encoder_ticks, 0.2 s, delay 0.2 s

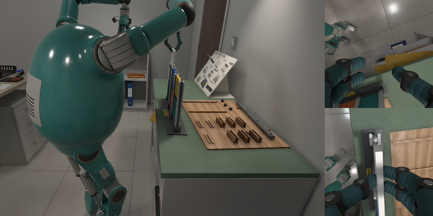R joints 121 35 -80 66 109 -99 98, 513 -25 341, 7 -5 -100, 77 -63 8, 2, tips 0 -9 145, 12 11 146, -12 10 146. L joints 148 82 -117 109 -53 90 72, 379 268 359, 0 1 -100, 89 45 0, 35, tips 0 27 145, 12 -26 147, -12 -26 147. Torso joints 479. Base. Camera -352 -835 482, 65 65 -40, 72 -69 6
3425,2441,1136,2802,3285,918,3158,2,0,-9,145,12,11,146,-12,10,146,3736,2979,714,3284,1440,3069,2870,35,0,27,145,12,-26,147,-12,-26,147,479,0,0,2048

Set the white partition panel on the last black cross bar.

3386,2449,1131,2854,3262,957,3185,0,0,20,126,12,-14,133,-12,-14,133,3736,2979,714,3284,1440,3069,2870,36,0,27,145,12,-27,147,-12,-26,147,479,0,0,2048
